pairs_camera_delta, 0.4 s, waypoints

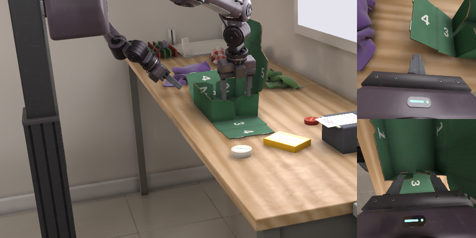R 184 -80 1780, 4 85 52, 97 -15 17, 70. L -1 -127 2115, 73 58 35, 21 29 -93, 0. Base. Camera 585, -7 -95 -31

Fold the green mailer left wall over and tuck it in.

R: position x=-2 y=+14 z=+2 rotation rx=-0.5 ry=-0.1 rz=+0.7 grip=+2 | L: position x=+31 y=-5 z=+4 rotation rx=+0.4 ry=+0.2 rz=-0.5
